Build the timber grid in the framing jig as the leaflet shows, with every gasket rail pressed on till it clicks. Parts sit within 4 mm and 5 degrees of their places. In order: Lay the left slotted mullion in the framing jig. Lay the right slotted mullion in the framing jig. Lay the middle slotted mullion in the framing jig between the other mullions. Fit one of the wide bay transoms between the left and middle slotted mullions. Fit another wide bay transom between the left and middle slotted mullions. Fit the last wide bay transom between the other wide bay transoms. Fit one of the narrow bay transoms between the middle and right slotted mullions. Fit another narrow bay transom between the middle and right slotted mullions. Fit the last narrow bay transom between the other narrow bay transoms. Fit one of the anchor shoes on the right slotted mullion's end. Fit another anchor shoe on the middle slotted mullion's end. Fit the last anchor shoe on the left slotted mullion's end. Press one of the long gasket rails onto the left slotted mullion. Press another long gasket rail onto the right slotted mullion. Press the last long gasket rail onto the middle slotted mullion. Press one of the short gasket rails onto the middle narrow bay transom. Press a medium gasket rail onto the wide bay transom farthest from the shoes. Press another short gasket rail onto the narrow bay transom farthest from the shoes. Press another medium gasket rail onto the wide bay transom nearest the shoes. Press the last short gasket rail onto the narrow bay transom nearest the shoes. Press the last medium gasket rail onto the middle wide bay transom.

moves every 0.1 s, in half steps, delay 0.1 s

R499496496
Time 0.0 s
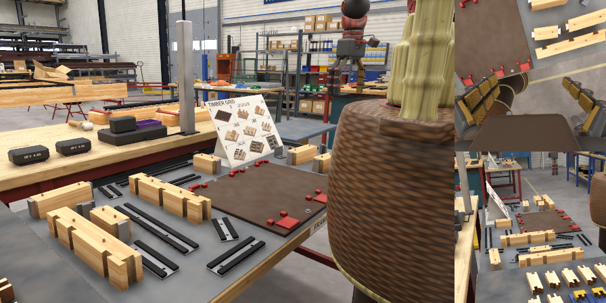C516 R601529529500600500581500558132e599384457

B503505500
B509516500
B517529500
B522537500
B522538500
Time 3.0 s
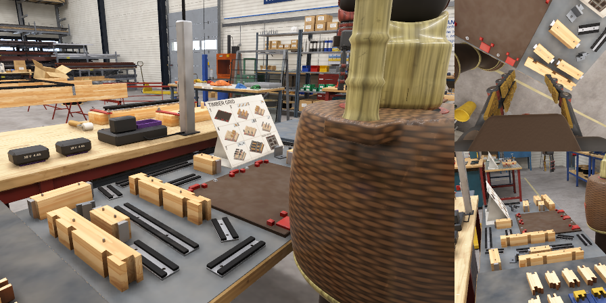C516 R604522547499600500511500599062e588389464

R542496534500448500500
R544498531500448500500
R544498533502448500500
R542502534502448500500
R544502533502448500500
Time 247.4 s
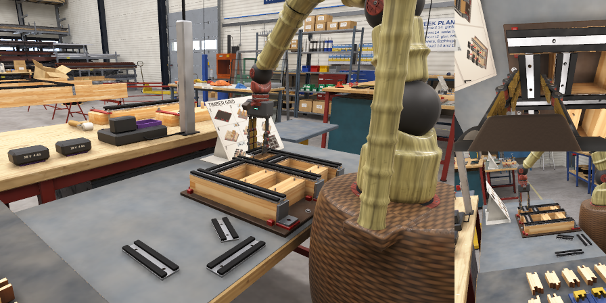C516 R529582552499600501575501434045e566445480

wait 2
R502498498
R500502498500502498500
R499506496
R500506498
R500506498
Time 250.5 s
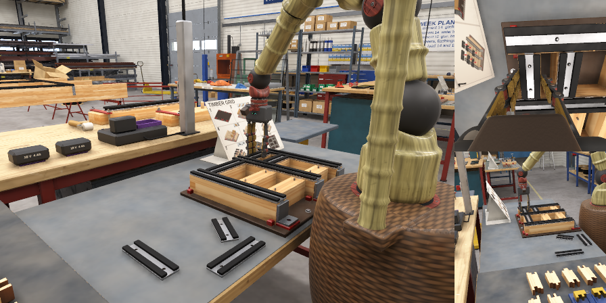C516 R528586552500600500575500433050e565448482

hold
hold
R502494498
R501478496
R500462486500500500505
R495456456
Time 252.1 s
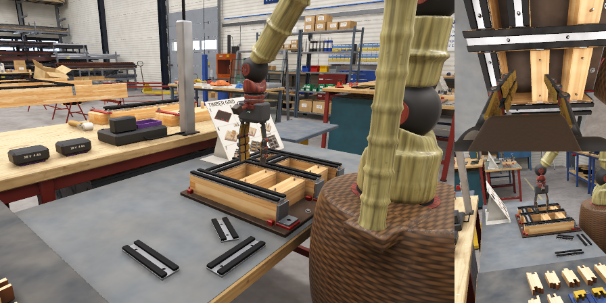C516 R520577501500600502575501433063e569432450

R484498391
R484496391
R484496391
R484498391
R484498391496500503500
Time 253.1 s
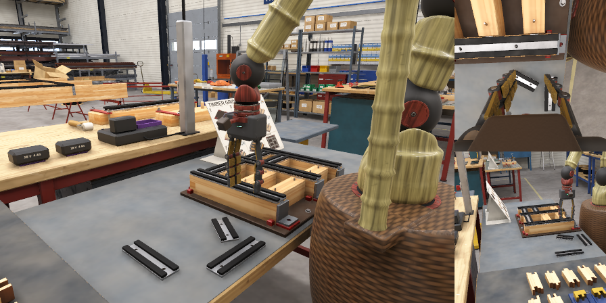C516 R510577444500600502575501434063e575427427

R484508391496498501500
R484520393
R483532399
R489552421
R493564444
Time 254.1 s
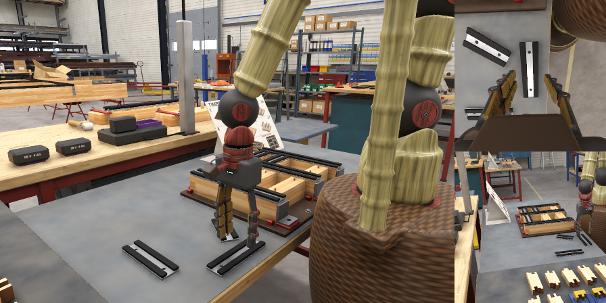C516 R505594412500600500575500434063e558435418

hold
hold
hold
R502510500
R502522500
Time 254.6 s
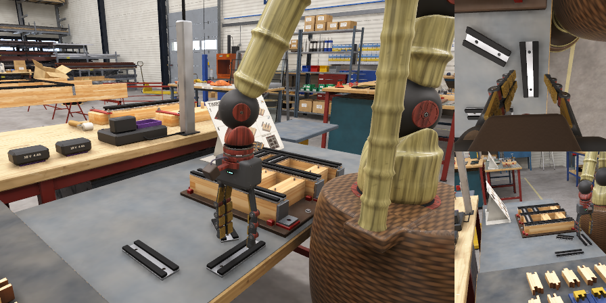C516 R505594412499600500575500434063e558435418

R502534500
R502536500
R502530500
R506520501
R504508501
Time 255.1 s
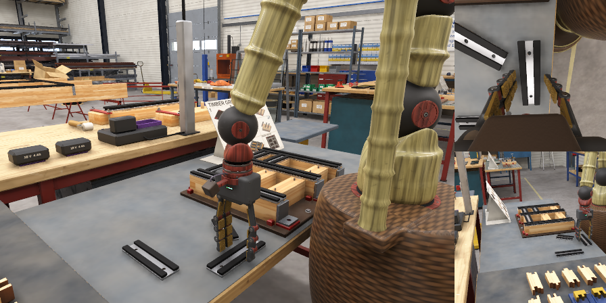C516 R505603412500600500575500434063e551440417

hold
hold
R502498498500502502470
hold
R502496500500500500500
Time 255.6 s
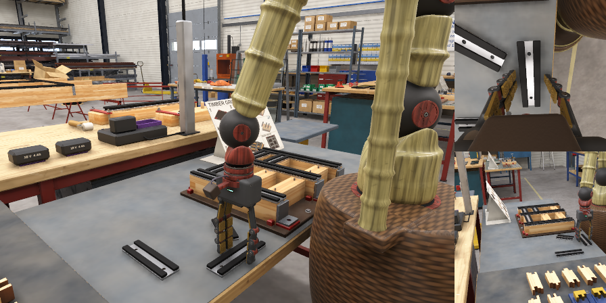C516 R505604412499600500575501434063e550440417

hold
hold
hold
hold
hold
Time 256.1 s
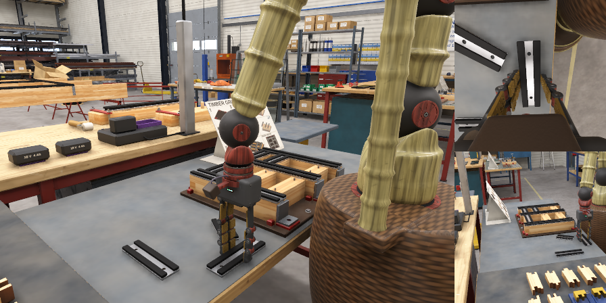C516 R505604412499600500575500434045e550440417

hold
hold
hold
hold
hold
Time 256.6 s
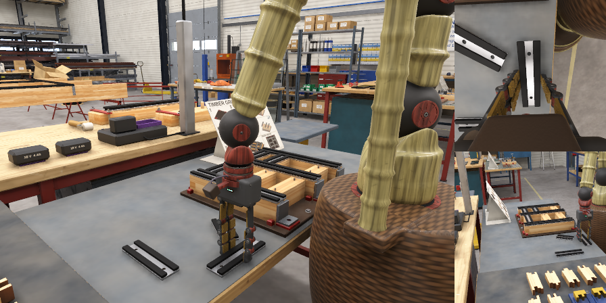C516 R505604412499600500575500434045e550440417

hold
R504498499
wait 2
R504478499
R502456502
R503428506
R504410512
R504400526
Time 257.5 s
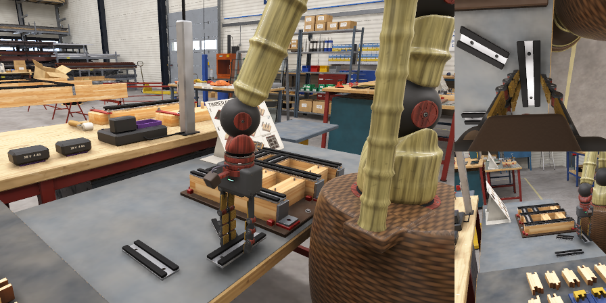C516 R505596412499600500575501434045e557436418

R507402543
R511420565
R512438583
R516464599
R517482605
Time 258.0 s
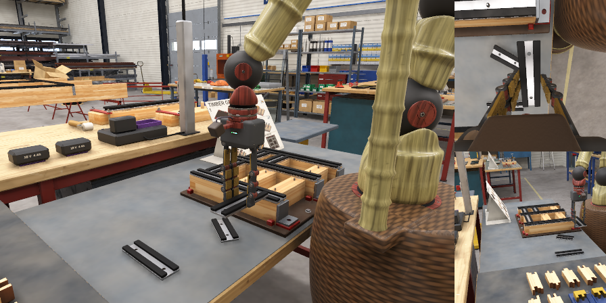C516 R507575426499600499575500434045e576426423

R526494605
R533496604
R547496598
R558496592
R571496584
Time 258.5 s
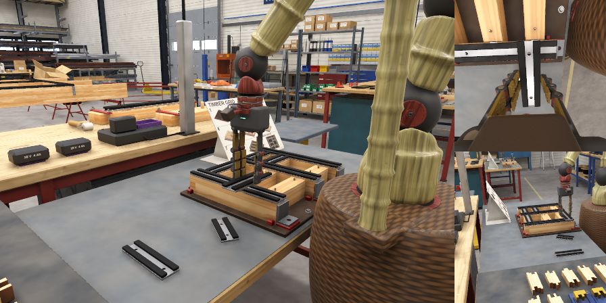C516 R514573452499600498575500434045e580426428

R582498576502500498500
R588500566
R589506560
R582518551
R568532541
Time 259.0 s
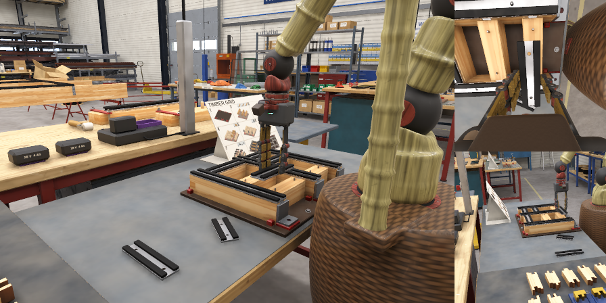C516 R534573472498600498575500434045e587425429

R541536526
R516532510
R504518501
hold
hold
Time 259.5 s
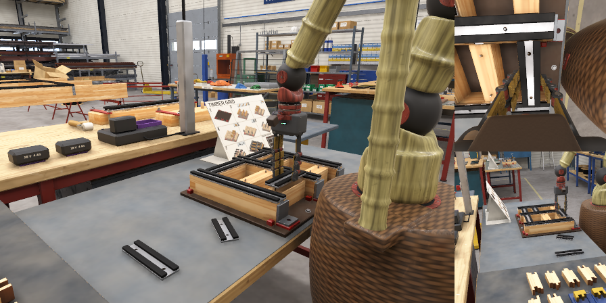C516 R543582478500600499575499434045e584427434

hold
R500500500502498500500
R498506500
R500508500
R502508500
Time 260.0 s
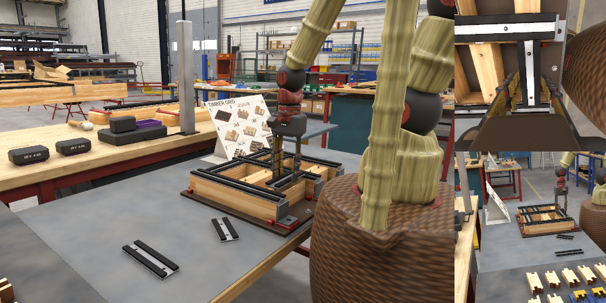C516 R543582478500600500576500434045e583427434

R504506499
R504506499
R504506499
R504508499
R504508499
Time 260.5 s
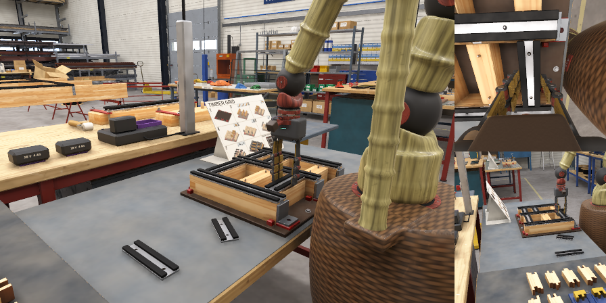C516 R543585478500600500575500434045e582428436

R504508499
R504512499
R504518499
R504522497
R502498502500500500500
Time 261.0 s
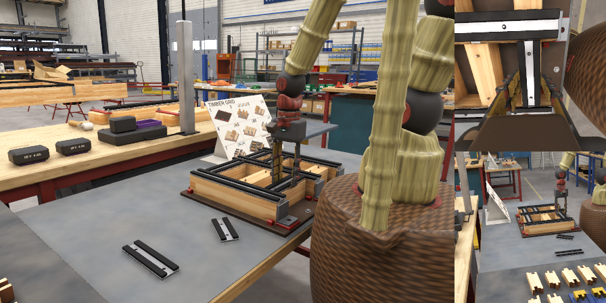C516 R543586478500600500575500434045e581429437

R502498500
hold
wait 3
R504498499500500500513
R506498499
hold
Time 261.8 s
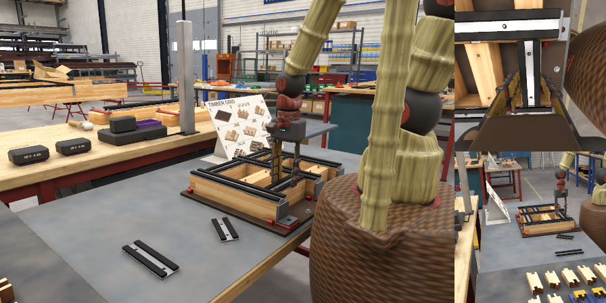C516 R542586478499600500576500434045e581429437

hold
hold
hold
R502496500500500500505
R499484496
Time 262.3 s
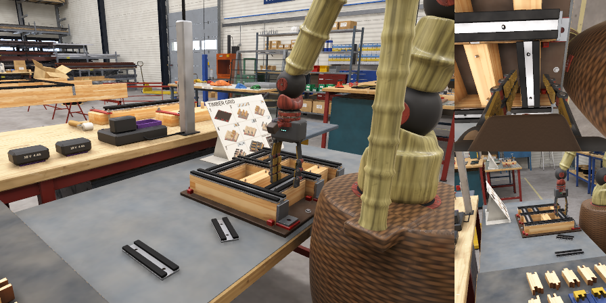C516 R543586478500600500576500434058e581429437

R495466493
R479458481502492500500
R458464464500482500500
R446476454500472500500
R444484455498466500500
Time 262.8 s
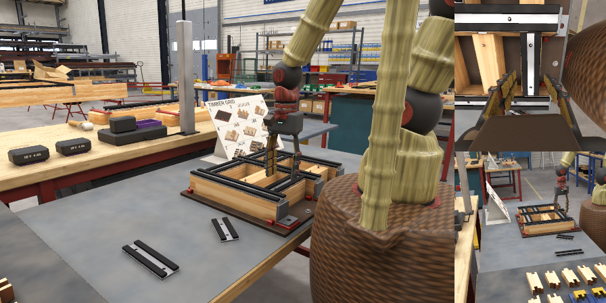C516 R538579474500600501579501439063e584426431

R444490457498462500500
R444494457498460500500
R446496454498460500500
R446498454498462502500
R446500454498462502500
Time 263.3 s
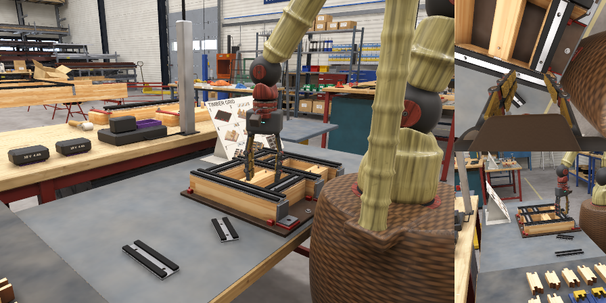C516 R523577462501600501595499469063e579426430

R446502454498462502500
R446506454498460502500
R446510456496460501500
R448518456496462501500
R448526458498462502500
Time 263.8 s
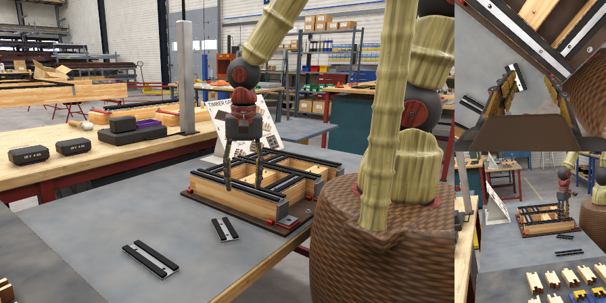C516 R508579450501600501600499504063e570428429

R457542463498468502500
R465558471498478502500
R479558481498488502500
R493546493
R502526498
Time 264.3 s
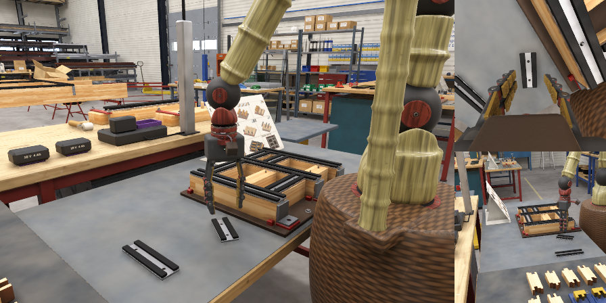C516 R497591441501600501596499527063e555435430

hold
hold
hold
R502518502500498500500
R502540502
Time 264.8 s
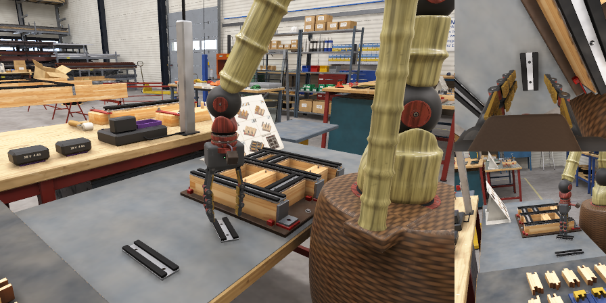C516 R497594441500600500596500528063e552437430

R502548500
R502538500
R504518499
hold
R504496499
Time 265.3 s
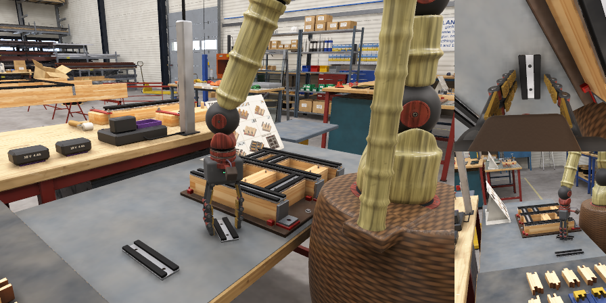C516 R497604441500600500596499528063e545442432

R502498500498500502470
hold
R502498500500500500500
hold
hold
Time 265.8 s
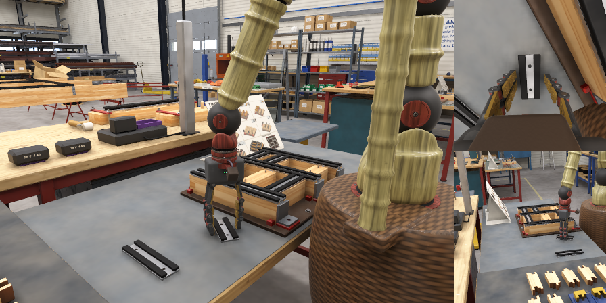C516 R497604441500600500596501528059e545442432

R504496499
hold
hold
hold
hold
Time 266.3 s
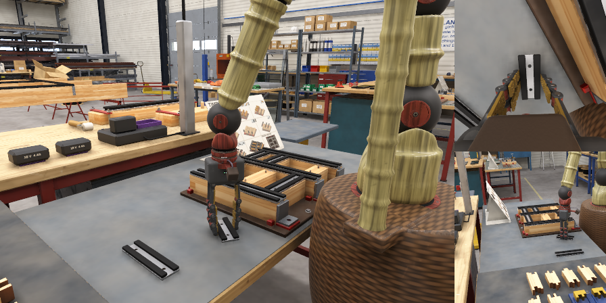C516 R497604441500600500596500528045e545442432

hold
hold
R502474500
R502450502
R507420507500504500500
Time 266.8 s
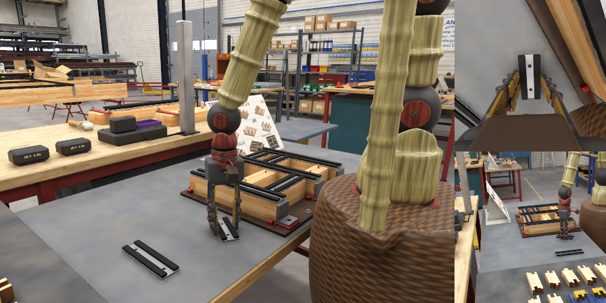C516 R497603441500600500596500528045e546441432

R518404513500510500500
R531398527500520500500
R547406541500528498500
R564426558500532498500
R576448568502534498500
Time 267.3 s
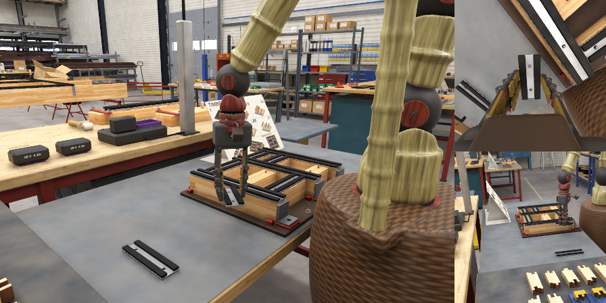C516 R503580447499600500599501516045e567429430

R583470575502534498500
R586482577502534498500
R588492579502534498500
R590496578503534495500
R590498578503532495500
